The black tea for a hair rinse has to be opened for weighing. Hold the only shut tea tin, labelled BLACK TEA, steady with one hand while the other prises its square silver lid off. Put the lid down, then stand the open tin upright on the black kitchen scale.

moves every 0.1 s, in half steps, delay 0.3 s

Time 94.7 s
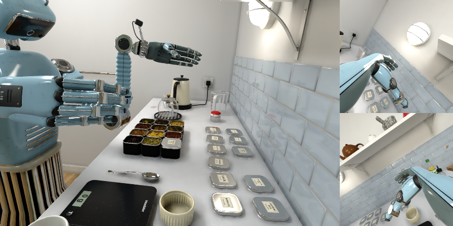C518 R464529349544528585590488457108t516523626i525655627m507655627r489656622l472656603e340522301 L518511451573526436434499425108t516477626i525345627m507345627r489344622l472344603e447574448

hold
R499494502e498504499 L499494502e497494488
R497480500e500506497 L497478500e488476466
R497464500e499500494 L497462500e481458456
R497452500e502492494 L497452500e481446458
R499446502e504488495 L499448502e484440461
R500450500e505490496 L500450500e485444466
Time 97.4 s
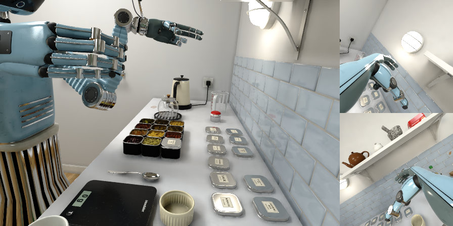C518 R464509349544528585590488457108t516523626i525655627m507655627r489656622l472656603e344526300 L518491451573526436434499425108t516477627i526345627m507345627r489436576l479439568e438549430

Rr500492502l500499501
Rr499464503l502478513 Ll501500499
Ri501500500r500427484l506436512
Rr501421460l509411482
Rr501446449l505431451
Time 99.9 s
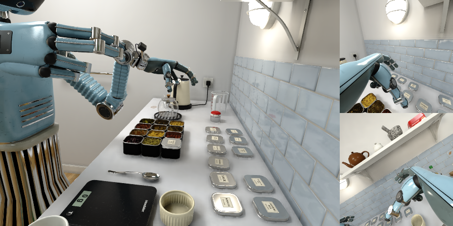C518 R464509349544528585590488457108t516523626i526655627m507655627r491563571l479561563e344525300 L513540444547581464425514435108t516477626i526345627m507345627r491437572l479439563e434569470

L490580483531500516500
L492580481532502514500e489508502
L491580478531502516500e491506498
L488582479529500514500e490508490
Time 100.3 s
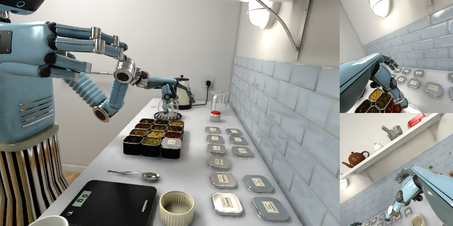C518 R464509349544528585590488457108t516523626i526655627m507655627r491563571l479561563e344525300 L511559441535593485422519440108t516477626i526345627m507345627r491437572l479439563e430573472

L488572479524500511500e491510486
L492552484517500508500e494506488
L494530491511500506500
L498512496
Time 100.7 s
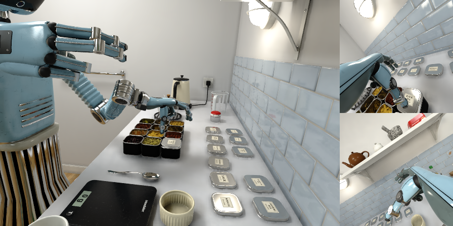C518 R464509349544528585590488457108t516523626i526655627m507655627r491563571l479561563e344525300 L509575438526596505420524445108t516477626i526345627m507345627r491437572l479439563e427575471

hold
hold
L496512499
L493526500
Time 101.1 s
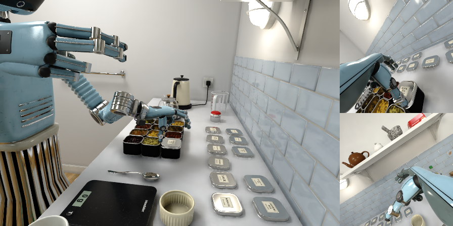C518 R464509349544528585590487457108t516523626i526655627m507655627r491563571l479561563e344525300 L507583436522596515419526447108t516477626i526345627m507345627r491437572l479439563e426576469

L494534498
L496538499t500495500i500506500m500506500
L499538502t500491502i500512500m500512500
L500536503t500489501i500512500m500512500
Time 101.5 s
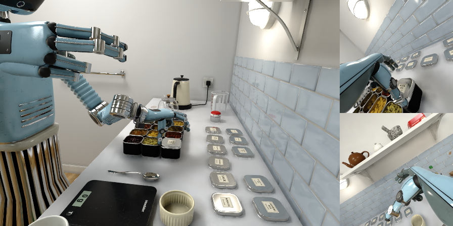C518 R464509349544528585590487457108t516523626i526655627m507655627r491563571l479561563e344525300 L507587436522597514419526447108t516477626i526345627m507345627r491437572l479439563e425577469

L500532500t500490500i500511500m500512500
L500526500t500495499i500505500m500505500
L500516500t500499500i500499500m500501500
L497510500t500499501i500499500m500503501r499500498l501500499
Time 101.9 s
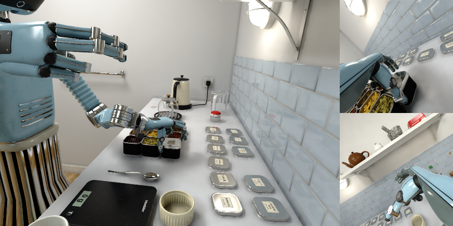C518 R464509349544528585590488457108t516523626i526655627m507655627r491563571l479561563e344525300 L506596436522597514419526447094t516468628i526357627m506357627r491437572l479439563e422579469

Lt500493501i500502501m500507501r499501496l501500496
Lt500489501i499507501m500512501
Lm500513501r500500496l501500496
Lt500491502r500500496l501500497
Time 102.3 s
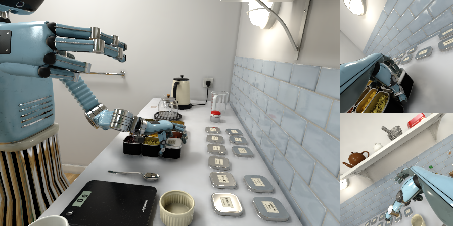C518 R464509349544528585590487457108t516523626i526655627m507655627r491563571l479561563e344525300 L506598435522596514419526447095t516468628i526359627m506353627r491437571l479439563e421580469

Lm500515501r500500496l501500497
L502502501r500500496l501500497
L512498491r500500496l501500497
L523496480i500503501r500500496l500500497
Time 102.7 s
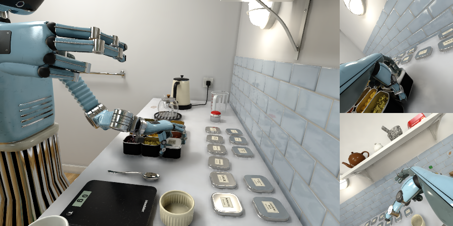C518 R464509349544528585590487457108t516523626i526655627m507655627r491563571l479561563e343525300 L506598435522597514419526447091t516466628i525363628m506353627r491438566l479439558e421580469

L531496468
L535498464t499496501i500502500m500510501l500500498e531476466
L531500468t500498501i500500499m500503501r500500501l501500500
L522502477t500501500i500498500m500499500r500500502l500500501
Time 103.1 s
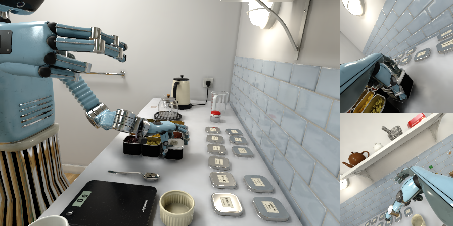C518 R464509349544528585590488457108t516523626i526655627m507655627r491563571l479561563e344526300 L510598433522597514419526447089t516465629i525364629m506354627r491438562l479439554e423579467

L512502487t500503497i500495500m500496500
Lt500507498i500494501m500494500l500500501
Lt500511497i500486500m500490500r500499504l501501503
Lt500512497i500486499m501491500r500499505l502501504
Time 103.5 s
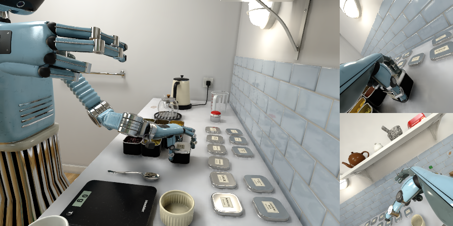C518 R464509349544528585590487457108t516523626i526655627m507655627r491563571l479561563e344526300 L516598426522597514419526447091t516466630i525363628m506354627r491438562l479439554e428574460

L499500502t500507498i500488498m501496500r499499505l502501504
Lt500502500r499499504l501501503
Lt500498501r499500503l500500502
Lm500501500r500500503l500500502
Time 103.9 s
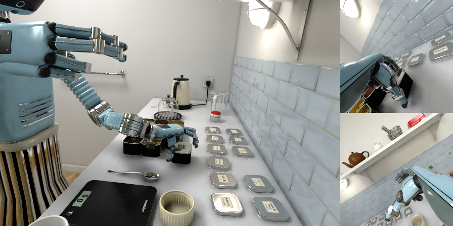C518 R464509349544528585590487457108t516523626i526655627m507655627r491563571l479561563e344526300 L516598426522597514419526447108t516478626i525348628m507343627r491438566l479440558e428574459

Ll501499502
Lr500499502l501499502
hold
hold
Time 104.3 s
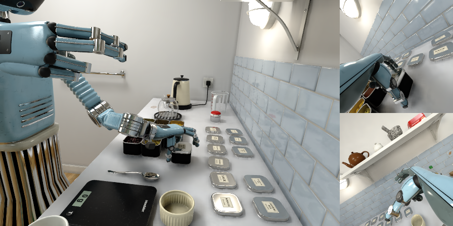C518 R464509349544528585590488457108t516523626i526655627m507655627r491563571l479561563e344525300 L516598426522597514419526447108t516477627i525345627m507344627r491438570l479440561e428574459

hold
hold
hold
hold
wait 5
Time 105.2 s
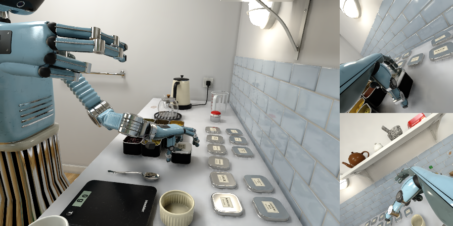C518 R464509349544528585590487457108t516523626i526655627m507655627r491563571l479561563e344525300 L516598426522597514419526447108t516477627i525345627m507344627r491437572l480439563e428574459

hold
hold
hold
hold
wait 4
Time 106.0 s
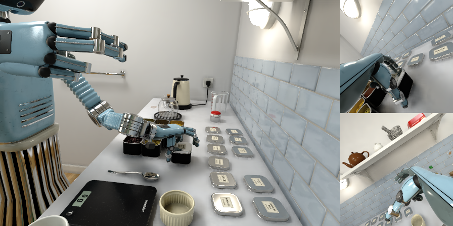C518 R464509349544528585590488457108t516523626i526655627m507655627r491563571l479561563e344525300 L516598426522597514419526447108t516477627i525345627m507344627r491437572l480439563e428574459

hold
hold
hold
hold
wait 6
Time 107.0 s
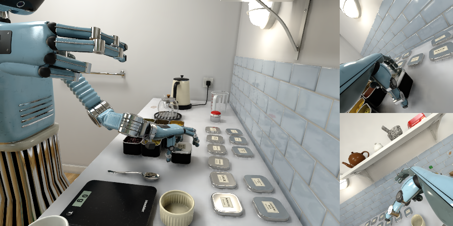C518 R464509349544528585590488457108t516523626i526655627m507655627r491563571l479561563e344525300 L516598426522597514419526447108t516477627i525345627m507344627r491437572l480439563e428574459

hold
hold
hold
hold
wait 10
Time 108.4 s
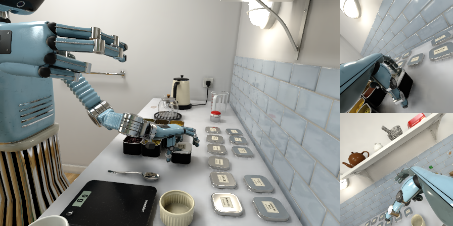C518 R464509349544528585590487457108t516523626i526655627m507655627r491563571l479561563e344525300 L516598426522597514419526447108t516477627i525345627m507344627r491437572l480439563e428574459

hold
hold
hold
hold
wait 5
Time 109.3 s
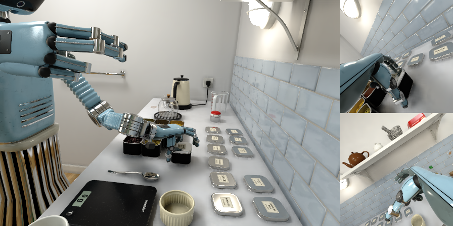C518 R464509349544528585590488457108t516523626i526655627m507655627r491563571l479561563e344525300 L516598426522597514419526447108t516477627i525345627m507344627r491437572l480439563e428574459

hold
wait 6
L499492502500510500500
L498486503500522500500
L496490505500528500500
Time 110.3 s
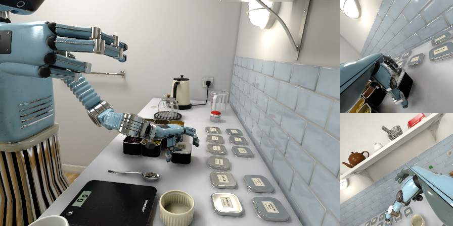C518 R464509349544528585590488457108t516523626i526655627m507655627r491563571l479561563e344525300 L516598426522597514419526447108t516477627i525345627m507344627r491437572l480439563e428574459

L496496505500530497500
L496500502500530497500
L496500502500530500500
L496500505500532500500
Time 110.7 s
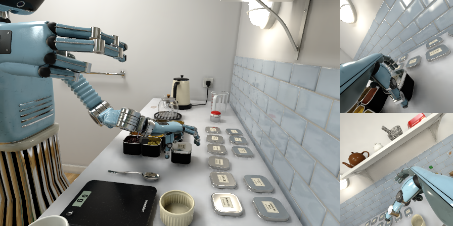C518 R464509349544528585590487458108t516523626i526655627m507655627r491563571l479561563e344525300 L515596426524596511412526462108t516477627i525345627m507344627r491437572l480439563e426576466

L496500505500532497500e490496563
L496500505500530497500
L496500505498530499500t500495500i500505500m500505500
L496498502498530499500
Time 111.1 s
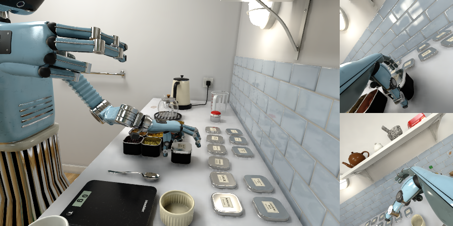C518 R464509349544528585590487458108t516523626i526655627m507655627r491563571l479561563e344525300 L515596427527596505405527484108t516477627i525345627m507344627r491437572l480439563e423578479

L498500503500526500500i500505500m500506500
L498506503500514500500t500496500i500505500m500506500
L499510502t500497502i500505500m500506500
L500510500t500496500i500505500m500506500
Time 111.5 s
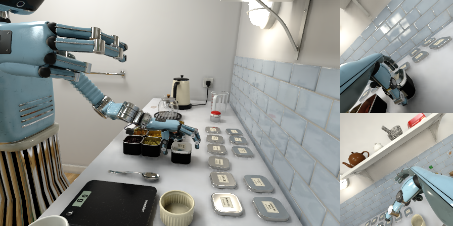C518 R464509349544528585590487458108t516523626i526655627m507655627r491563571l479561563e344525300 L514596427529596498404529506107t516472627i525350627m507349627r491437572l480439563e422576491

Lt500494500i500505500m500506500
L500502500i500505500m500506500
Li500505500m500506500
Li500505500m500501500
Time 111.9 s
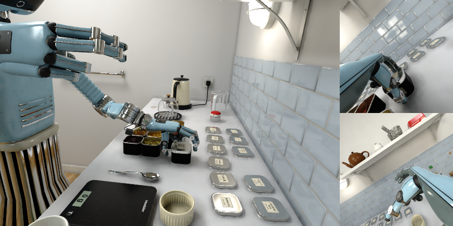C518 R464509349544528585590488457108t516523626i526655627m507655627r491563571l479561563e344525300 L514598427529596497405529510096t516468628i525355627m507356627r491437572l480439563e421575494

Lt500496498i500505500
Lt500498501i500503501m500504501r500500499
Lt500491503i500508502m500511501r500500496l500500497
Lt500483503i499515502m500516500l501500496
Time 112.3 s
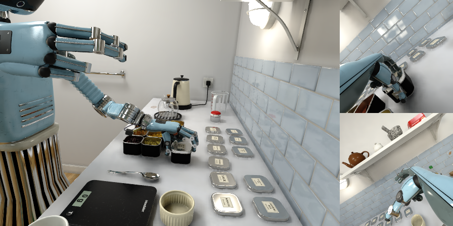C518 R464509349544528585590488457108t516523626i526655627m507655627r491563571l479561563e344525300 L514598427529596497405529510090t516466627i525360627m507360627r491437572l480439563e421575494

L500496500t500480502i499515501m500516499r500500496
L498482499t500481501i499515501r500500496l501500496
L498462496500502500500m500516500
L498452489500510503500r499500496l501500497
